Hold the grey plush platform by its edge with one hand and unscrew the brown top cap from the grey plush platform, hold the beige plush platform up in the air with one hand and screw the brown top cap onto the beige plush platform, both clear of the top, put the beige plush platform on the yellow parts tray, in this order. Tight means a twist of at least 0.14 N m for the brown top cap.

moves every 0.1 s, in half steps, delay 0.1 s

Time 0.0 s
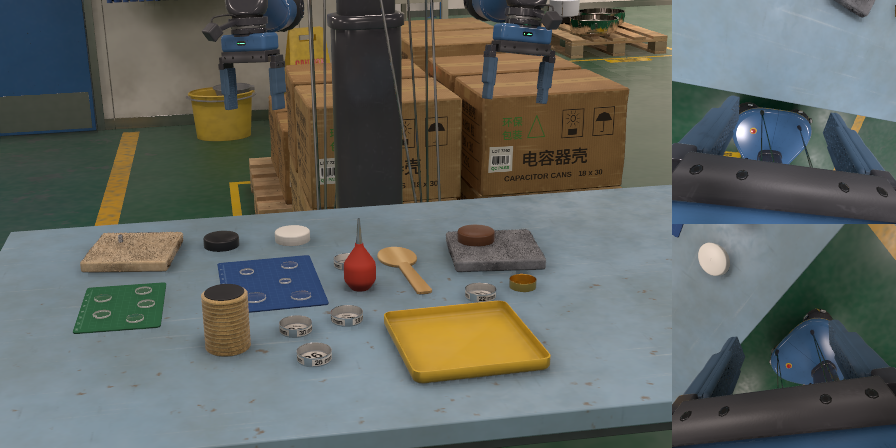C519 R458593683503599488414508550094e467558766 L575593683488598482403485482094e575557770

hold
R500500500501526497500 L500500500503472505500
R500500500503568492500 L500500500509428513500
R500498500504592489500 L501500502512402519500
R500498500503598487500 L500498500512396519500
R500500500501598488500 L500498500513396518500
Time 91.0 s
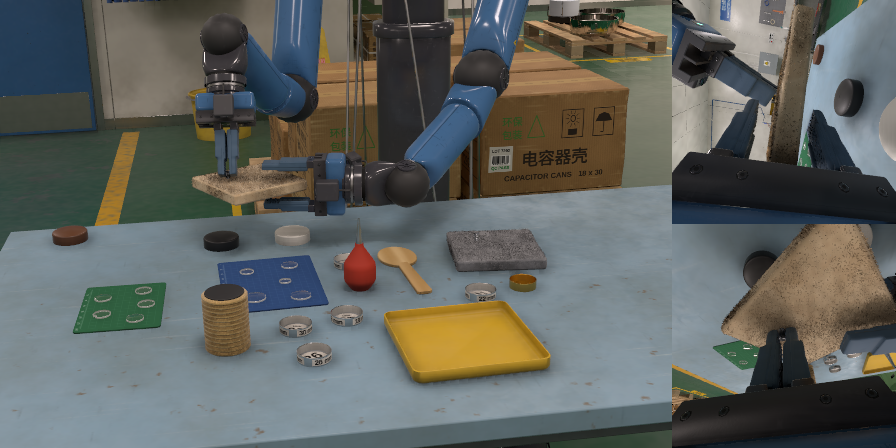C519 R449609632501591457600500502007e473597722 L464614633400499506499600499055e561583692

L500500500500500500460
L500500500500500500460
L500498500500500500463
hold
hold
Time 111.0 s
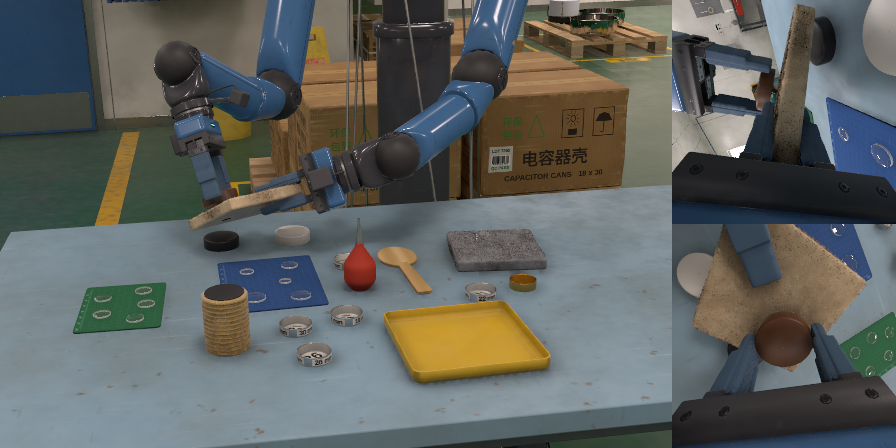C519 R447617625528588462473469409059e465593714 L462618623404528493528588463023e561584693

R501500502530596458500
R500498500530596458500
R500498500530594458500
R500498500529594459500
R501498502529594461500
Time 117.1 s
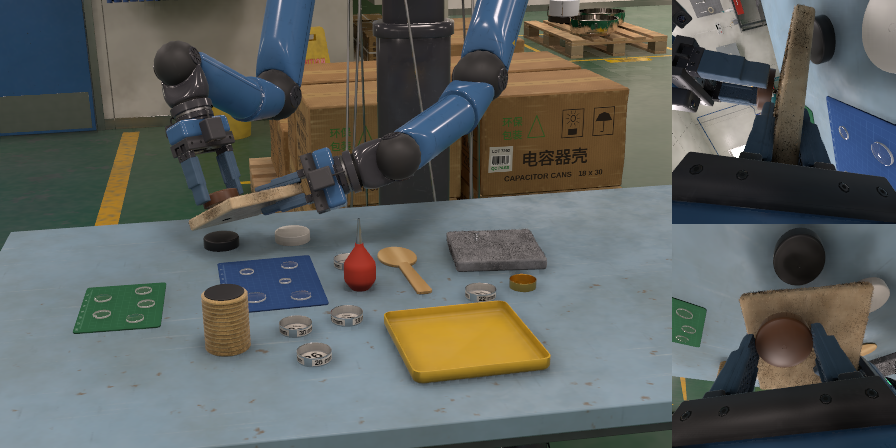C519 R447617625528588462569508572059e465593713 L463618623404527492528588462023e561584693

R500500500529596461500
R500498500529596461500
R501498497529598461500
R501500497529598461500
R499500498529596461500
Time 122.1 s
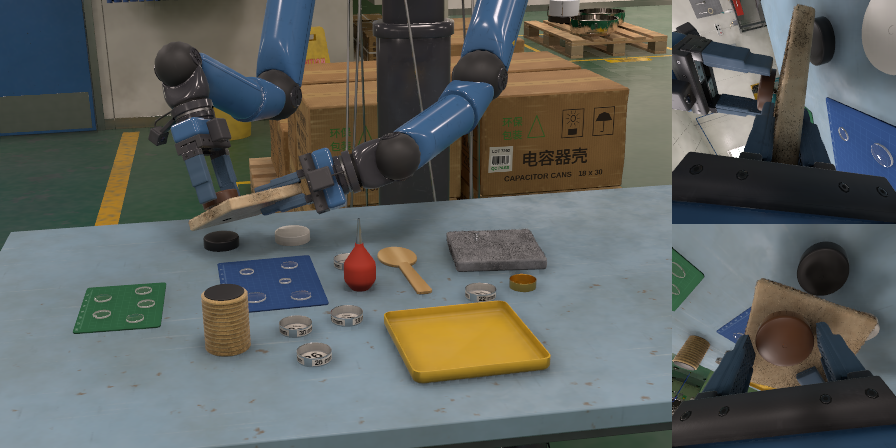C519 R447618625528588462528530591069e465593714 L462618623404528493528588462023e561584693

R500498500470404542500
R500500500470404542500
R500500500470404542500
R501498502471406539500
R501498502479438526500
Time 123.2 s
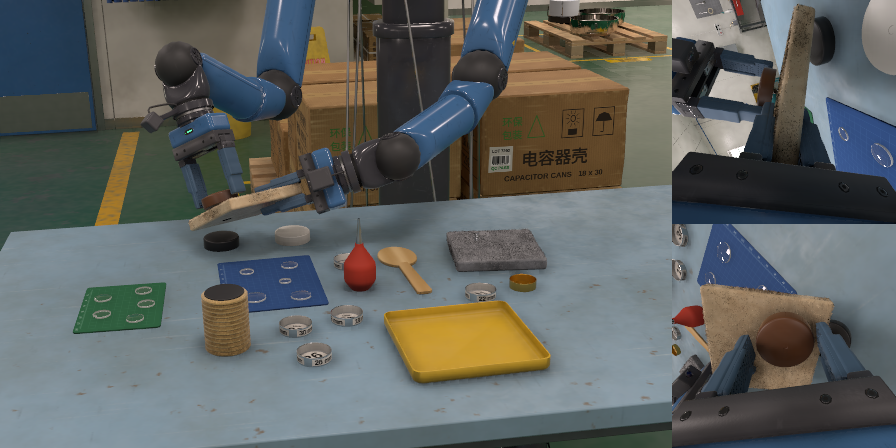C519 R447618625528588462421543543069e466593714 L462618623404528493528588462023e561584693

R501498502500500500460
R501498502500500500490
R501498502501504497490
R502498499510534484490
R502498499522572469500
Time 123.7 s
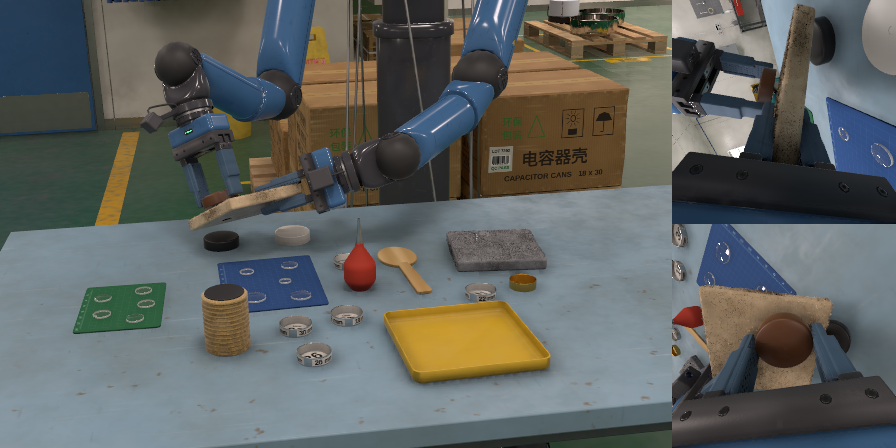C519 R447618625528588462421544544059e466593714 L463618623404528493528588462023e561584693

R500498500529590461500
R501498502529594459500
R501498502529596459500
R502498499530596458500
R502498499530596458500
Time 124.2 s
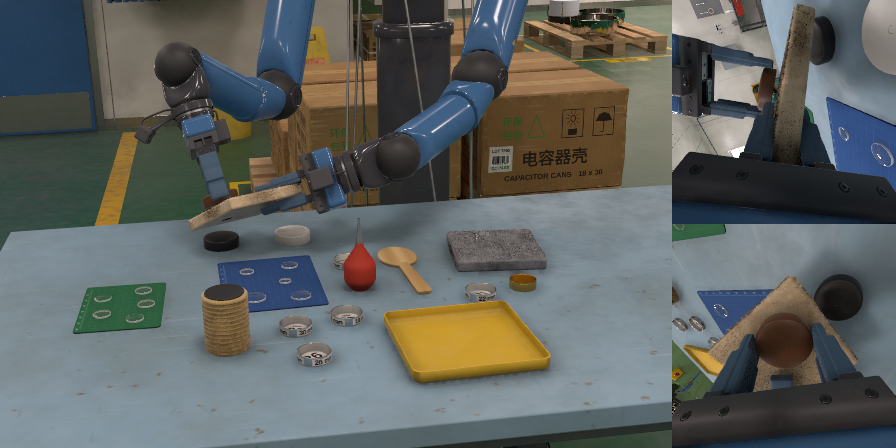C519 R447618625528588462497540592059e466593714 L463618623404527493528588462023e561584693

R502498499529596459500
R500498500529596459500
R500498500529596459500
R500498500529596459500
R502498499529596461500
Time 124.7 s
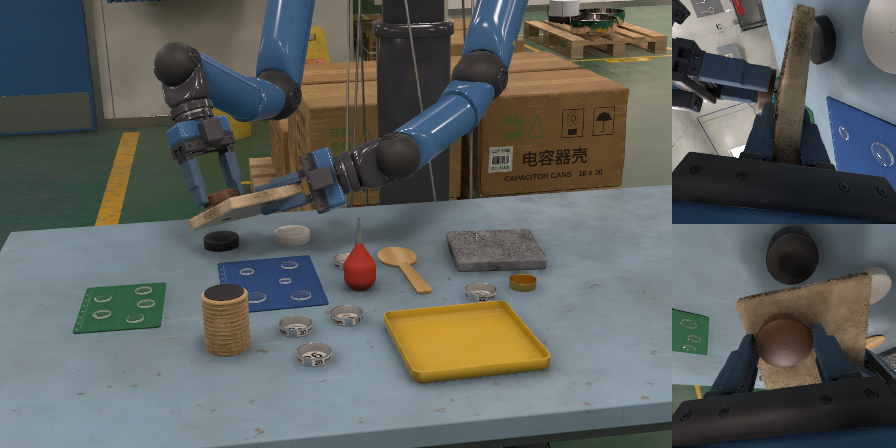C519 R447618625528588463581499558059e465593713 L463618623404527493528588462023e561584693

R502500499529596461500
R500500500529596459500
R500500500529598461500
R499498498529596461500
R500498500531596460500
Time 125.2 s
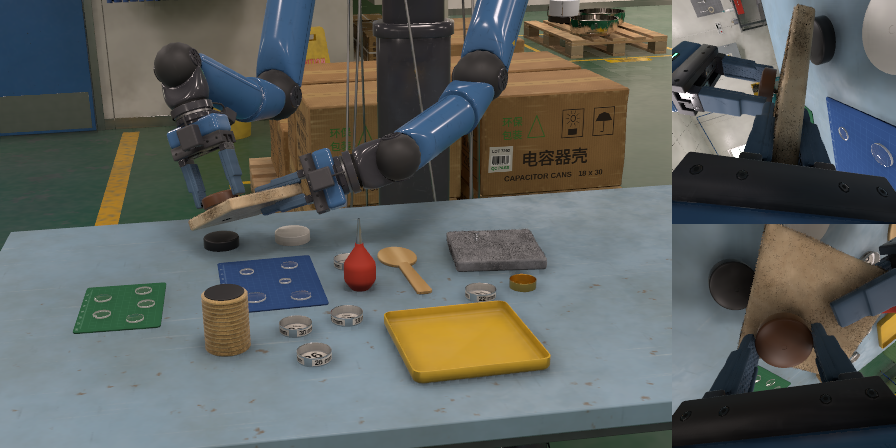C519 R447618625529588462589461476059e465593714 L463618623404527493528588462023e561584693

R500498500531596460500
R500500500529598461500
R500500500529598461500
R500498500530596458500
R500498500530596458500
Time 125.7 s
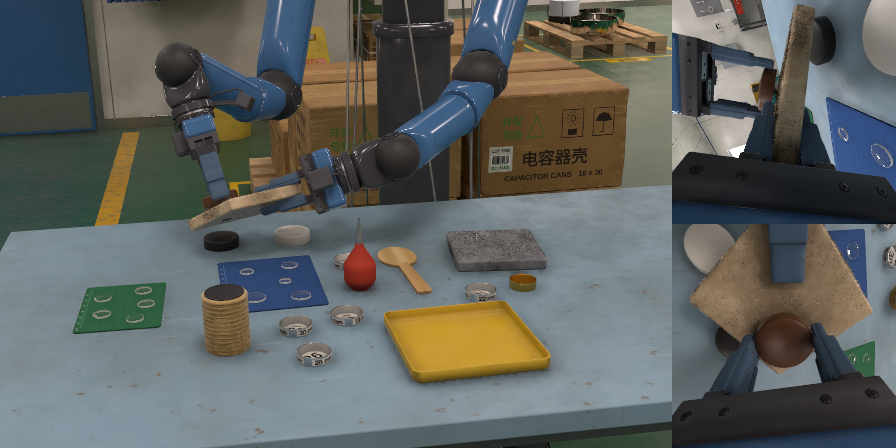C519 R447618625528588462513457411059e466593714 L462618623404527493528588463023e561584693

R500500500530596458500
R500500500529594459500
R500498500529596461500
R500498500530596458500
R500498500530596458500
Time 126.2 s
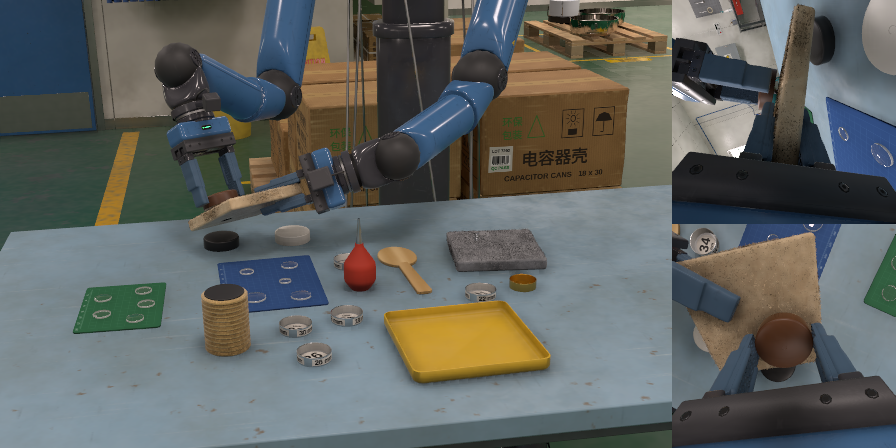C519 R447618625528588462418501442059e466593714 L462618623404528493528588462023e561584693

R501498502529594461500
R501498502518562473500
R502500499506524490500
hold
R501498502500500500500
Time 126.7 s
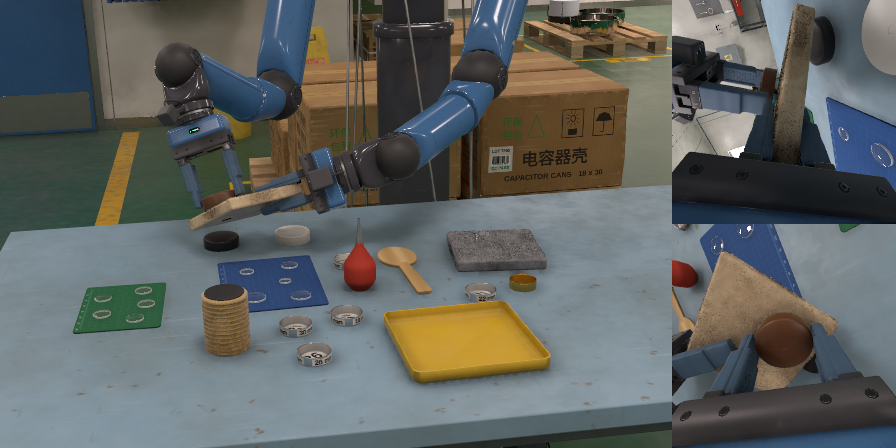C519 R447618625528588462405532506059e466593714 L463618623404528493528588462023e561584693

hold
R500500500500500500510
hold
R500498500
hold
R501498502498498501500
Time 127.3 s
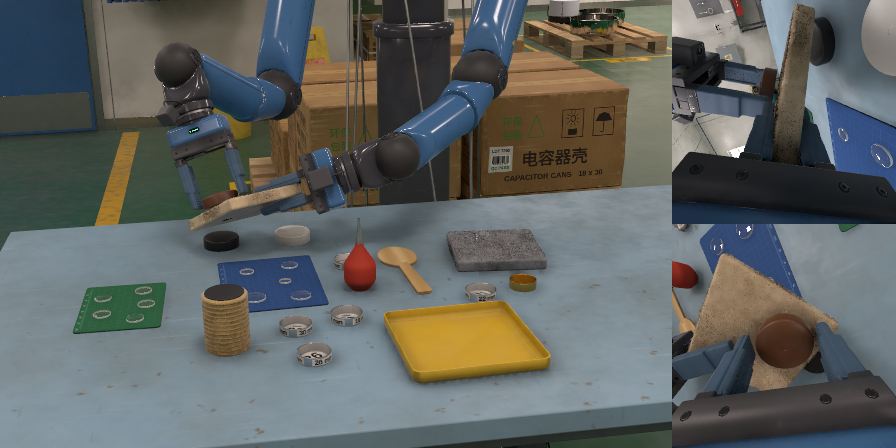C519 R447618624528588462406532506069e466593713 L462618623404528493528588462023e561584693

R501500502489466514500
R501500502478428531500
R500498500471408539500
R500498500469404540500
R500500500470404542500
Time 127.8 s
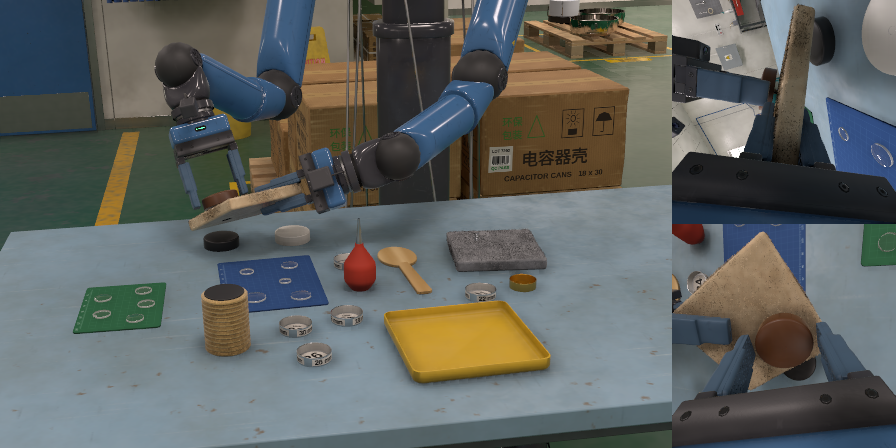C519 R447618624528588462409511459069e466593714 L462618623404528493528588462023e561584693

R501500502470404542500
R501498502471404541500
R501498502471406541500
R500498500469404540500
R500500500469404540500
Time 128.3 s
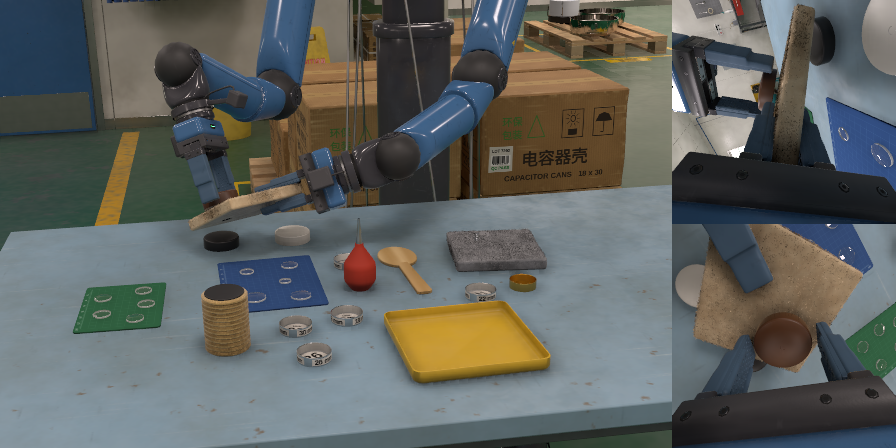C519 R447618625528588462472470409069e466593713 L462618623404528493528588462023e561584693

R500500500470404542500
R501500502470404542500
R501498502470404542500
R501498502471404541500
R500498500471404541500
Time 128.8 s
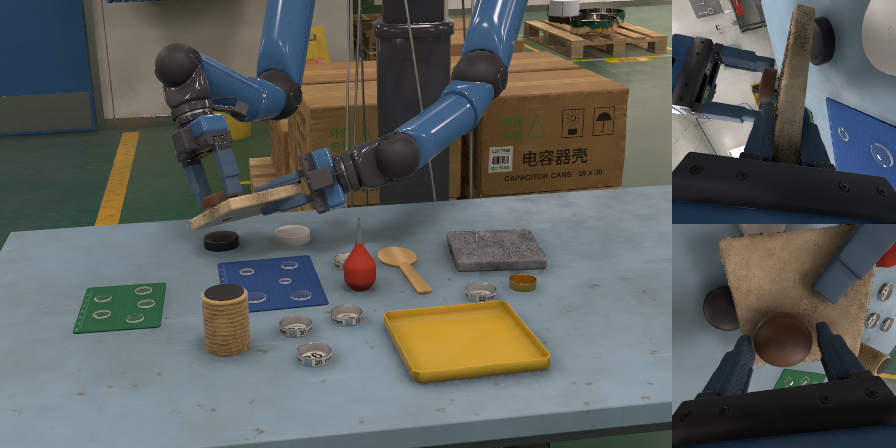C519 R447618625528588462573455449069e466593714 L462618623404528493528588462023e561584693

R500498500469404540500
R501500502469404540500
R501500502470406542500
R500498500470404542500
R500498500470404542500
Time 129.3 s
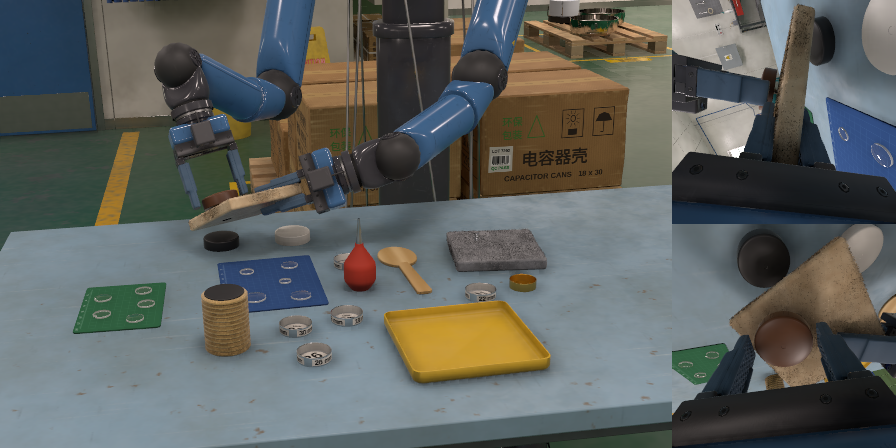C519 R447618625528588462591489540069e466593714 L462618623404528493528588462023e561584693

R500498500469404540500
R501500502469404540500
R501500502470406542500
R501498502470406542500
R500498500470404542500
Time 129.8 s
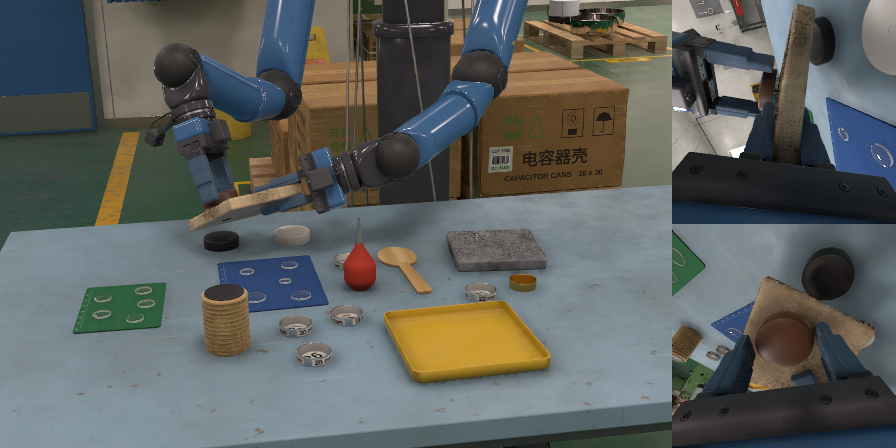C519 R447618625528588462518534592069e466593714 L462618623404528493528588462023e561584693

R500498500470404542500
R500500500470404542500
R501500502471406539500
R501498502481438525500
R500498500492478511500
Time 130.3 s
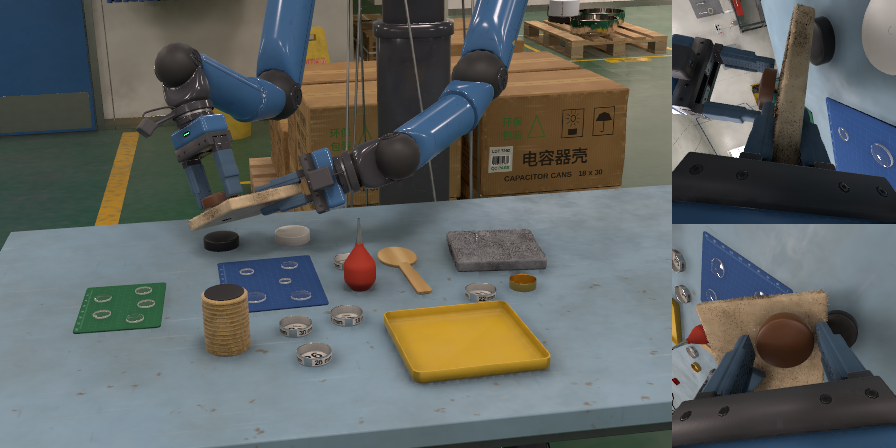C519 R447618625528588462428545552069e465593713 L462618623404528493528588462023e561584693

hold
R501500502500500500460
R501498502500500500460
R500498500500500500460
hold
hold
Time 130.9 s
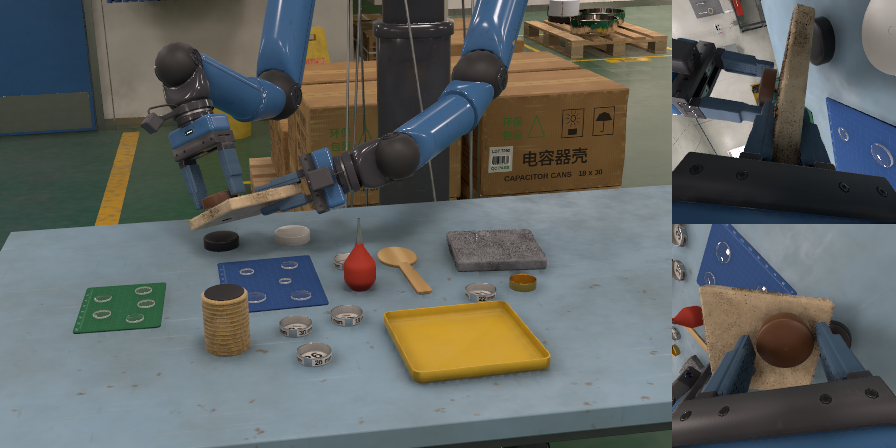C519 R447618624528588462421543543061e466593714 L462618623404528493528588462023e561584693

R501498502500500500490
R501498502501502497490
R503500501510534484490
R502498499522572469500
R500498500529590461500
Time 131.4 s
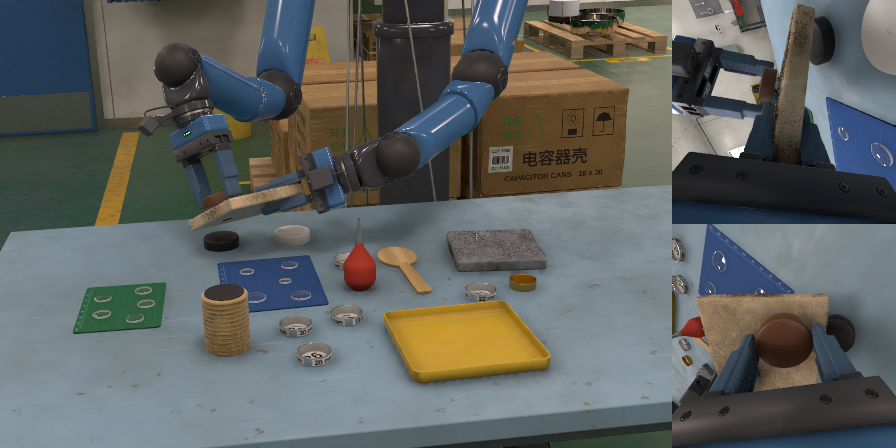C519 R447618625528588462434546559059e466593714 L463618623404528493528588462023e561584693

R501498502530596458500
R503498501529596459500
R502498499529594459500
R502498499530596458500
R500498500530596458500
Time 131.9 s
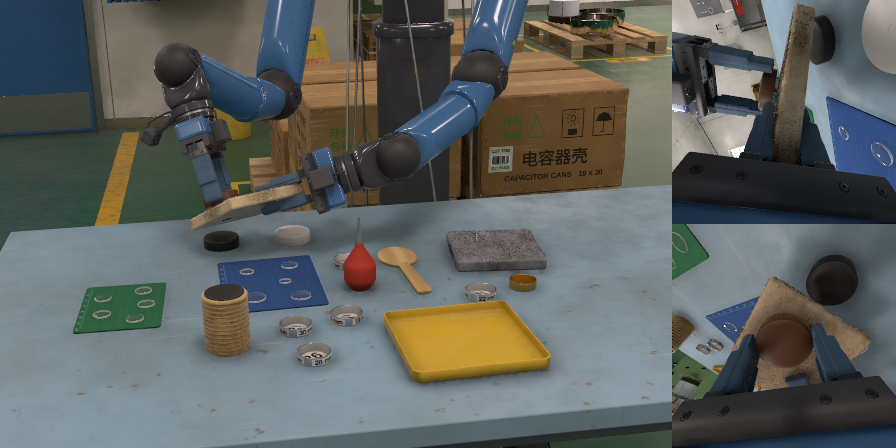C519 R447618625528588462526531592059e465593713 L463618623404527493528588462023e561584693

R502500499529596459500
R502500499529596461500
R502498499531596460500
R500498500529596461500
R500498500529598459500
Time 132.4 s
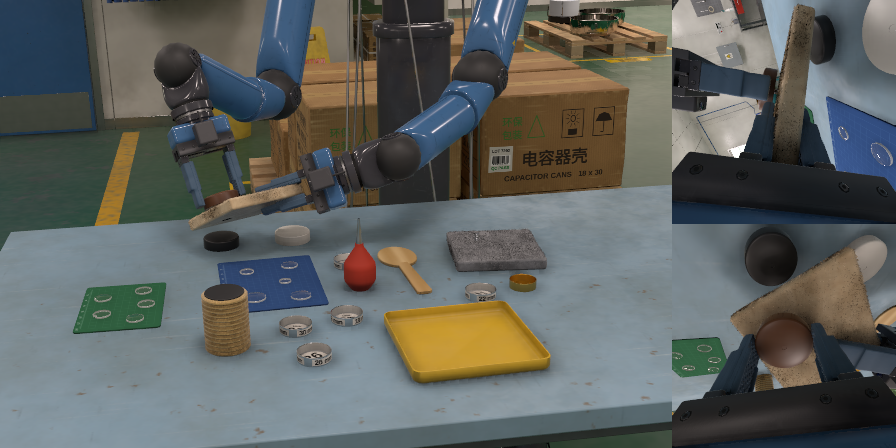C519 R447618625528588463593484533059e465593713 L463618623404527492528588462023e561584693

R500500500529598459500
R499498498529596461500
R499498498531596460500
R500500500531596460500
R500500500529596461500
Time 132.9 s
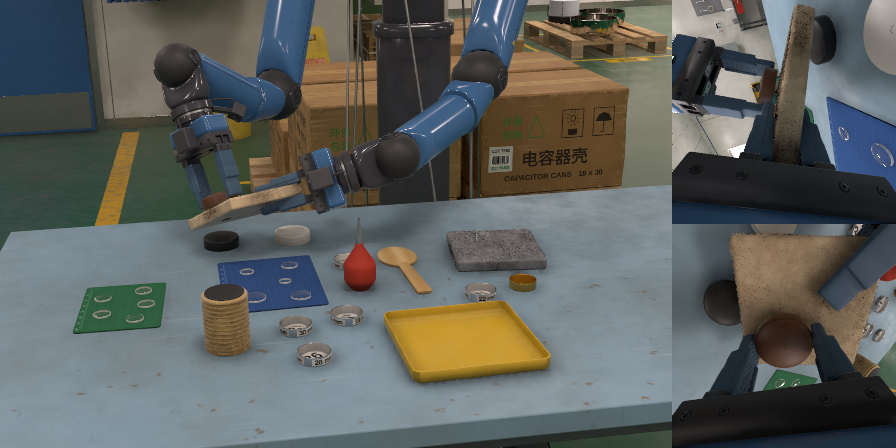C519 R447618625529588462573455449059e465593713 L462618623404527492528588463023e561584693

R500500500529596461500
R500498500531596460500
R500498500531596460500
R500500500531596460500
R500500500530596458500
